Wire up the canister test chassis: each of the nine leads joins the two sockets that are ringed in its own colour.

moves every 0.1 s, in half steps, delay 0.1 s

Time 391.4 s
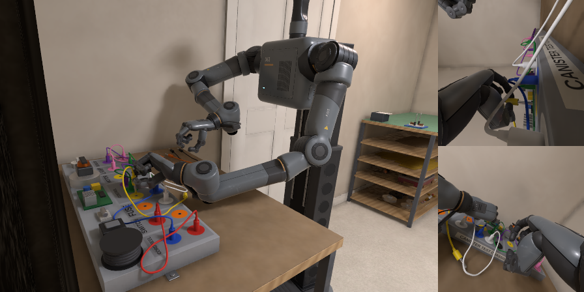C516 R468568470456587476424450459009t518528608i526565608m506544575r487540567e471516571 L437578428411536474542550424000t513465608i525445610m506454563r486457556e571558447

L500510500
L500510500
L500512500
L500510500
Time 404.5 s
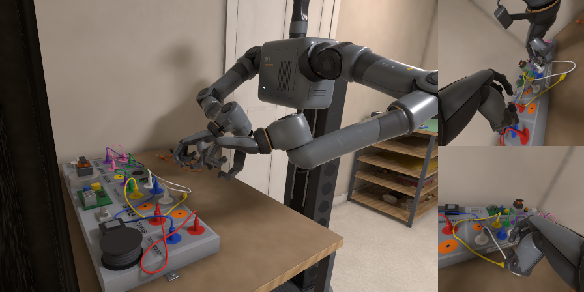C516 R474576443483593467402488517005t517531608i525561609m506544575r487540567e486533544 L498564407452587490586544476008t517471608i526436609m506456575r487460567e624510409

R506542475484528481500 L542506470519488488500
R506544478484526481500 L536506475512490491500
R506546483483524482500 L519504488
R506540487487518487500 L504500498501500498500
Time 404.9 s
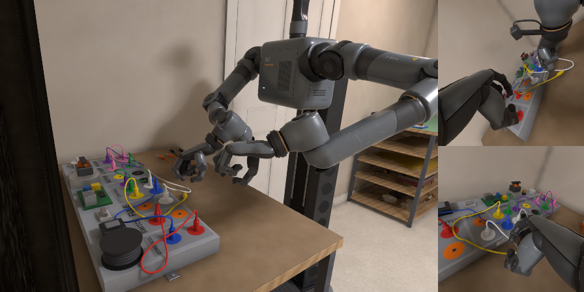C516 R475585437489590458407506536005t517531608i525561609m506544575r487540567e494537538 L506565401460592496591539488008t517471608i526436609m506456575r487460567e628502410

R503528495
R499512497
R500504500
hold
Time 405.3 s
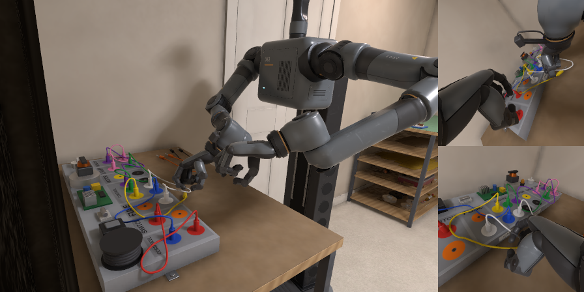C516 R476590436490589455410511541005t517531608i525561609m506544575r487540567e497540537 L506565401460592497591539488008t517471608i526436609m506456575r487460567e628501409

hold
hold
R493518503e497498501
R486536503e499500502
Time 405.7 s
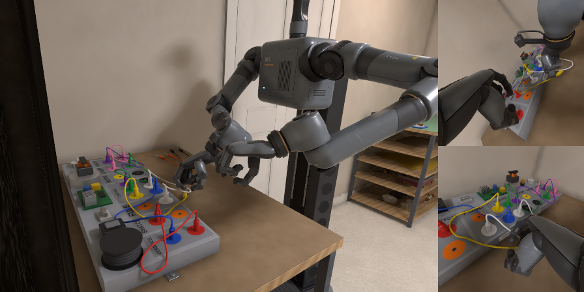C516 R476590436490589455410511541005t517531608i525561609m506544575r487540567e497540537 L506565401460592497591539488008t517471608i526436609m506456575r487460567e628501409

R484540507
R486536508
R490530513
R493524515
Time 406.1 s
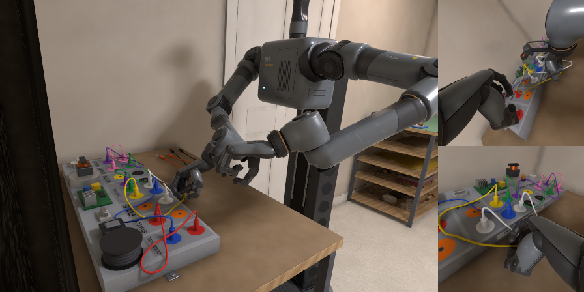C516 R473598437490589455409511541005t517531608i525561609m506544575r487540566e498540537 L506565401460592497591539488008t517471608i526436609m506456575r487460567e628501409

R495524516i500501500
R494526517r500501501
R493526515
hold
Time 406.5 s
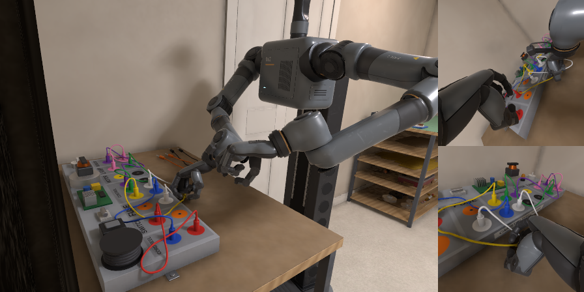C516 R473599439489589456409509540005t517531608i525561609m506544575r487539565e498541539 L507565401460592497591539488008t517471608i526436609m506456575r487460567e628501410

hold
R491522506r500502503 L493502500
Ri500502501
hold
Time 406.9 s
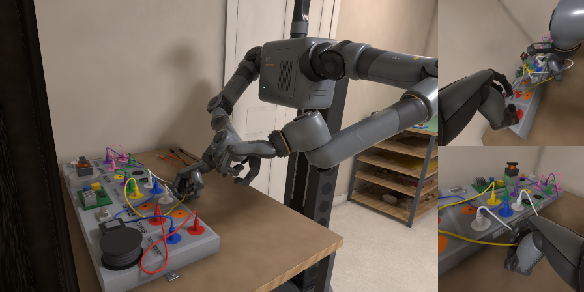C516 R473600439489589456409509541005t517531608i525561609m506543574r487539565e498541539 L506565401460592497591539488008t517471608i526436609m506456575r487460567e628501409

Rm500501501r500502503 L497500498
R491520506r500502504
R495510504501500498500
R502498497507498500500r500502502
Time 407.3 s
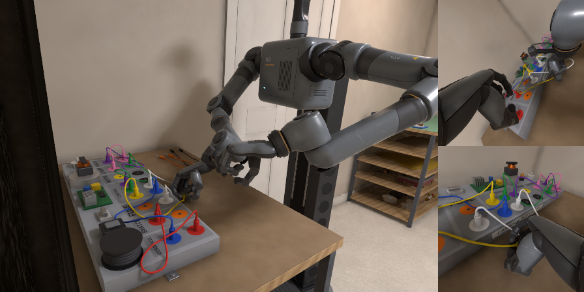C516 R472600440489589457409508541005t517531608i525562609m506544575r487541568e498541539 L506565401460592497591539488008t517471608i526436609m506456575r487460567e628501409

R500498496515496502500r500501501 L498502499
R498500499521496504500
R500504500526494504500r500499499e505480465 L503500499
R500506500527494502500r500499498e503472462
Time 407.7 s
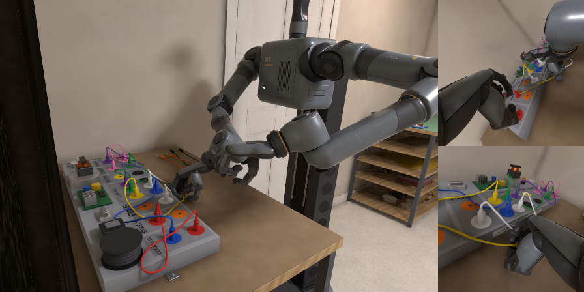C516 R472600440488594469408501540006t517531608i525562609m506544575r487542569e499540535 L506565401460592497591539488008t517471608i526436609m506456575r487460567e628501409

R497508501525494501500r500499498e500468462
R497508501523496500500e500468465
R496506502514498499500i500499500r500499499e498478477 L497500501
Rm500499500
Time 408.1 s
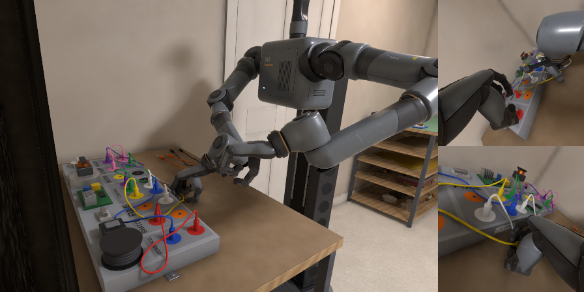C516 R472602441488598486407493536006t517531608i525563609m506544575r487541567e499533527 L506565401460592497591539488008t517471608i526436609m506456575r487460567e628501410

hold
R499502502500500500500i500500499
hold
hold
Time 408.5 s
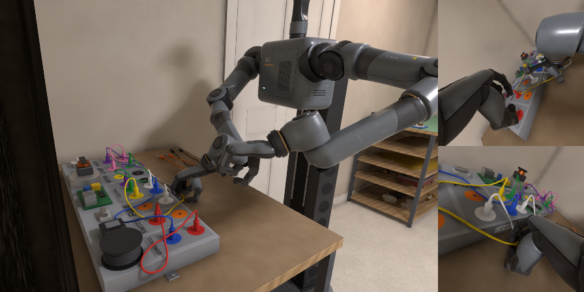C516 R472602441488598487407493536005t517531607i525562609m506543575r487540567e499532526 L506565401460592497591539488008t517471608i526436609m506456575r487460567e628501409

Rt500502500i500498500
Rt500504500i500496500
hold
Rt500503500i500496500
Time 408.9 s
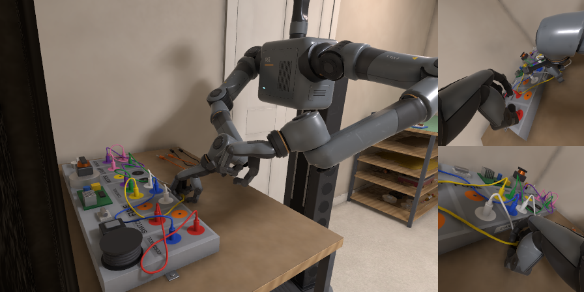C516 R472602441488598487407493535001t517534607i525559608m506543575r487540567e499532525 L506565401460592497591539488008t517471608i526436609m506456575r487460567e628501409

Rt500503500i500496500
Ri500496500
Rt500503500i500496500
Rt500503500i500496500
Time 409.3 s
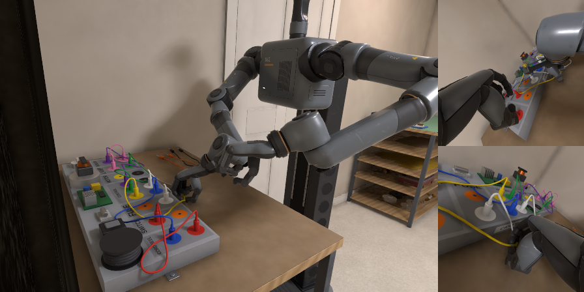C516 R472602441488598487407493536000t517537607i525555609m506543575r487540567e499532526 L506565401460592497591539488008t517471608i526436609m506456575r487460567e628501409

Rt500504500i500501500
hold
Rt500504500
Rt500504500
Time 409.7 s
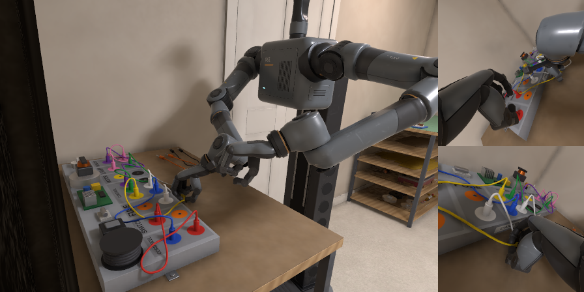C516 R472602441488598486407493536000t517539608i525556609m506543575r487540567e499532526 L506565401460592497591539488008t517471608i526436609m506456575r487460567e628501409

Rt500504500
Rt500504500
Rt500502498i500497498
Rt501509494i499490494m500500497r500500498
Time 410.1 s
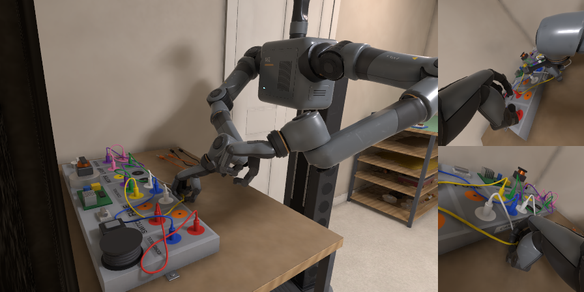C516 R472602441488598486407493536000t518541608i525557609m506543575r487540567e499532526 L506565401460592497591539488008t517471608i526436609m506456575r487460567e628501409

Rt503515490i499484490r500500497
Rt503517490i499483490m500500497
Rt502512493i499488493m500500497r500500497
Rt501510495i499490495m500500497r500500497
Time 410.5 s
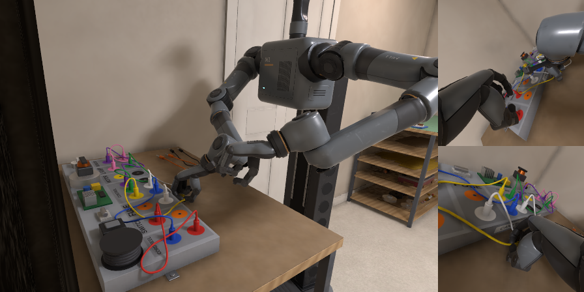C516 R472602441488598487407493536000t518543606i525554607m506543572r487540564e499532526 L506565401460592497591539488008t517471608i526436609m506456575r487460567e628501409

Rt501508496i499492496m500500497
Rt501506497i500494497m500500497r500500497
R502500501m500500497
R510498499m500500497r500501497e499492494
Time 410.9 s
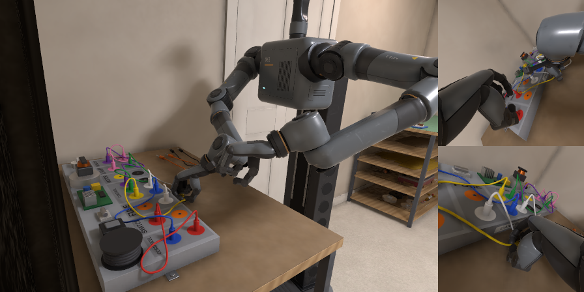C516 R472602441488598486407493536000t517543606i525554608m506544568r487540560e499532526 L506565401460592497591539488008t517471608i526436609m506456575r487460567e628501409

R519496495m500500497e499488490
R527494491m500500497r500501498e499484486
R529496492m500501498r500501498e501484484
R519496495r500501499e500488488
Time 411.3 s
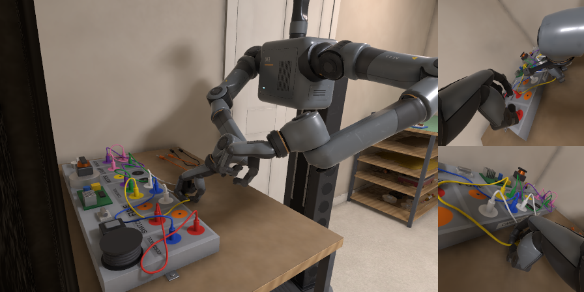C516 R476601440488598486407493536000t517543606i525554608m506544564r487541558e498530524 L506565401460592497591539488008t517471608i526436609m506456575r487460567e628501409

Rm500501499r500501499
R500500500
hold
R503500499 L502500501
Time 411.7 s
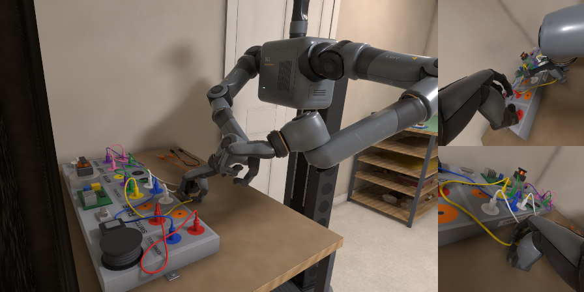C516 R478601439488598486407493536000t517543606i525554608m506545563r486542556e499529523 L506565401460592497591539488008t517471608i526436609m506456575r487460567e628501409

R521496501e498494496 L512500496e511510509
R539494505e494490494 L523500493
R550496510e499496497 L530500490
R555498513e506504499 L530500490
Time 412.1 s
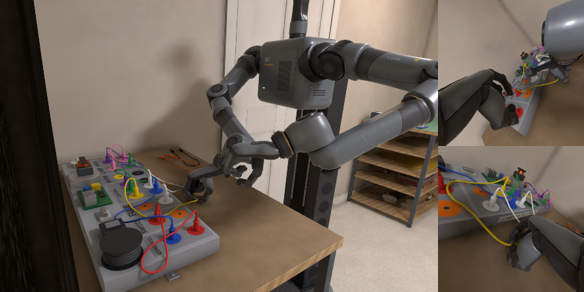C516 R483600439488598486407493536000t517543606i525554608m506545563r486542556e498528522 L509565400460592497591539488008t517471608i526436609m506456575r487460567e630502411

R551502513 L527500491
R544504513 L522500490
R535506512 L513500494
R526504511
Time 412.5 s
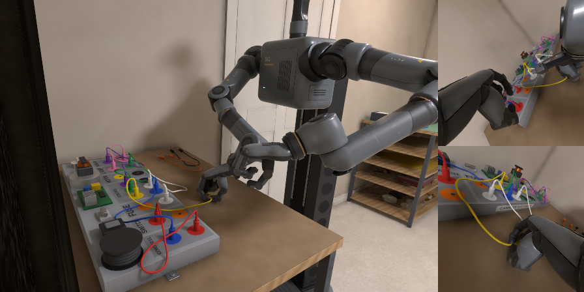C516 R493601442488598486407493536000t517543606i525554608m506545563r486542556e499529522 L514565398460592497591539488008t517471608i526436609m506456575r487460567e635503415

R516502508
hold
hold
hold
Rt501504498i499496498m500500501r500500501
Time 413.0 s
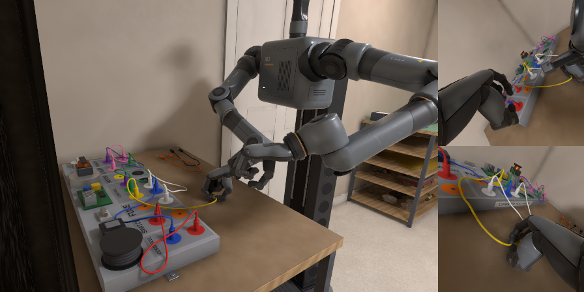C516 R496601443488598486407493536000t517543606i525554608m506545563r486542556e500531523 L514565398460592497591539488008t517471608i526436609m506456575r487460567e635503415

Rt500497500i500502500m500499505r500499504
Rt500488502i501508501m500498508r500499505
Rt500486503i501510501m500500506r500497507
Rt501487501i501509501m500500506r500498507
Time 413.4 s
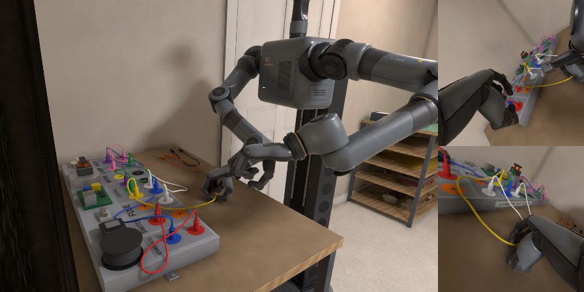C516 R496601443488598486407493536000t517536607i525558608m506543569r487541560e500530523 L514565398460592497591539488008t517471608i526436609m506456575r487460567e635503415

Rt500494500i500504501m500501505r500499505
Ri500501500m500500504
Rt500501500r500501501
hold
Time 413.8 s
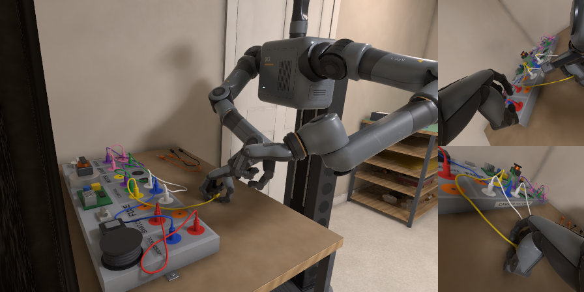C516 R496601443488598486407493536010t517528608i526564609m506544574r487540566e500530523 L514565398460592497591539488008t517471608i526436609m506456575r487460567e635503415

hold
hold
hold
R500492500
R499478502
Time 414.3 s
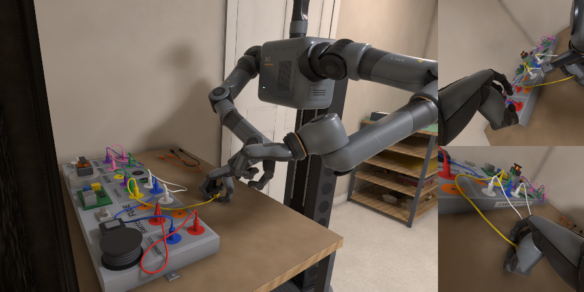C516 R496601443488598486407493536009t517529608i526564609m506544575r487540567e500530523 L514565398460592497591539488008t517471608i526436609m506456575r487460567e635503415

R493462507
R488452516e461474509
R478446529e446460516
R467440543e437462534
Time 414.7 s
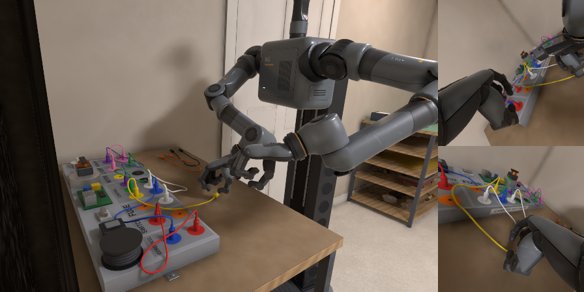C516 R495593445488598486407493536009t517529608i526564609m506544575r487540567e495528525 L514565398460592497591539488008t517471608i526436609m506456575r487460567e635503415

R462442550e443474547
R466450547e454480544
R472462537
R484476523
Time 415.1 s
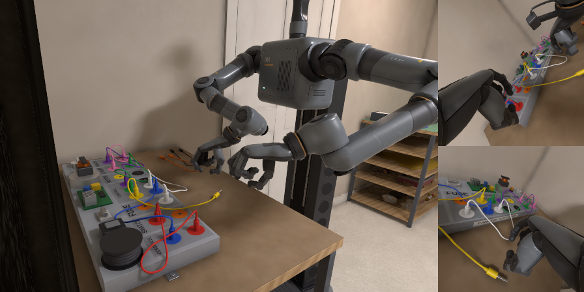C516 R488581455488598486407494536009t517529608i526564609m506544575r487540567e483521533 L514565398460592497591539488008t517471608i526436609m506456575r487460567e635503415

R492488509
R498496503
hold
hold
hold
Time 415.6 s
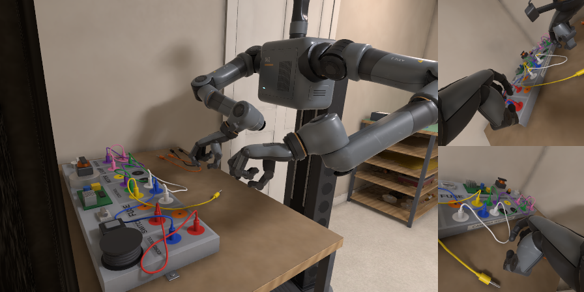C516 R486579457488598486407494536009t517529608i526564609m506544575r487540567e481520537 L514565398460592497591539488008t517471608i526436609m506456575r487460567e635503415

hold
R506502494499498494500
R514504485494494487500e505516508
R525504475489490479500e509530515
R532502468485486472500e514540523
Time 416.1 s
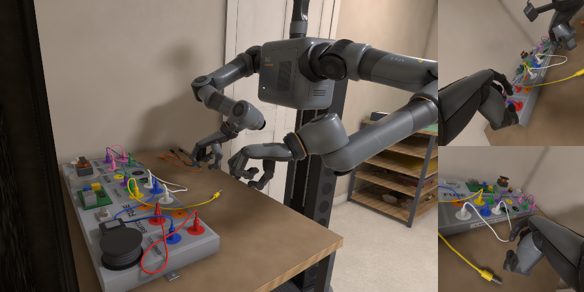C516 R488579456492598484406498534009t517529608i526564609m506544575r487540567e481521537 L514565398460592497591539488008t517471608i526436609m506456575r487460567e635503415

R532494459478482467500e519548530
R524486454470480465500e524556538
R512476451463480465500e528562546
R491466457457482471500e537566551
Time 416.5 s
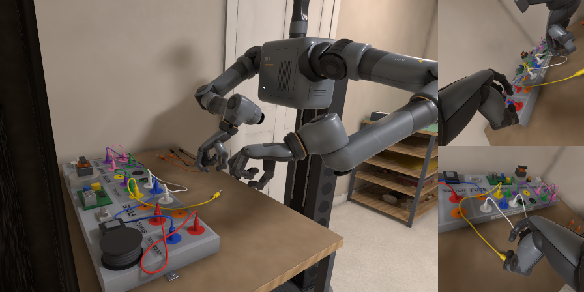C516 R495578446518594470405524520009t517529608i526564609m506544575r487540567e485531543 L514565398460592497591539488008t517471608i526436609m506456575r487460567e635503415

R464460466453484478500e547568557
R433458482449490487500e556568562
R403460506448496496500e562566567
R377470535453502508500e569562571
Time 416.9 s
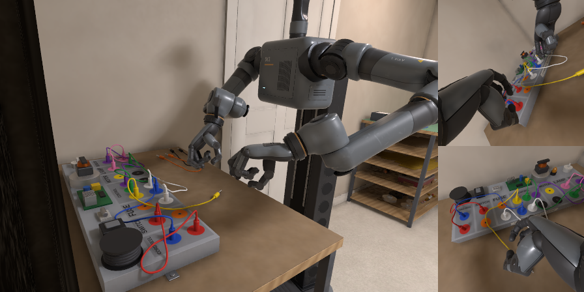C516 R489570438537575445410543497009t517529608i526564609m506544575r487540567e495545554 L514565398460592497591539488008t517471608i526436609m506456575r487460567e635503415

R362484568459510521500e575554572
R355496598468516529500e581546571
R355510625476520535500e585538569
R370520643488522539500e582528562
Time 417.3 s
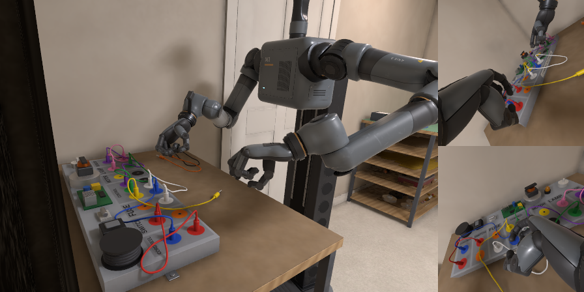C516 R461566451526560424405529490009t517529608i526564609m506544575r487540567e510557569 L514565398460592497591539488008t517471608i526436609m506456575r487460567e635503415

R386528655498524541500e579522558
R407528654505522538500e573514550
R428526648511520535500e567508544
R448522630514516530500e557504533
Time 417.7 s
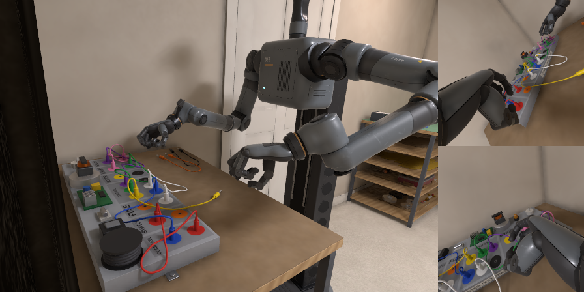C516 R436570482498561420400501504009t517529608i526564609m506544575r487540567e526561581 L514565398460592497591539488008t517471608i526436609m506456575r487460567e635503415

R463518606513514525500e545502526
R477510572508510517500e533500515
R489506540506506509500e517500506
Re509500501 L500500500
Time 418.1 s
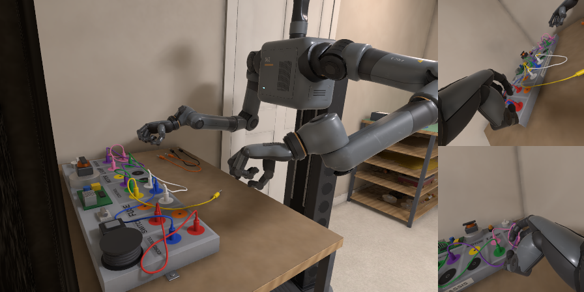C516 R427574506479565427402482512009t517529608i526564609m506544575r487540567e535561587 L514565398460592497591539488008t517471608i526436609m506456575r487460567e635503415

R499500502
hold
hold
L487516529511500493500
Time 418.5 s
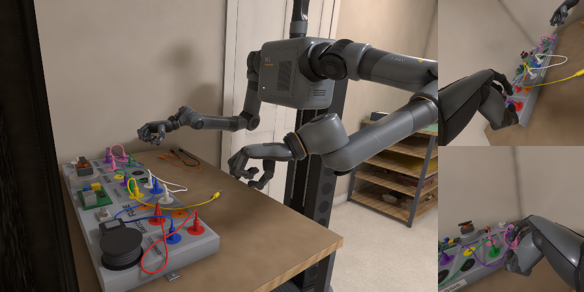C516 R427575507477566428403481513009t517529608i526564609m506544575r487540567e536561587 L514565398460592497591539488008t517471608i526436609m506456575r487460567e635503415

L473532556521500485500
L465538568527502479500
L466540571528502477500
L471538567525502478500
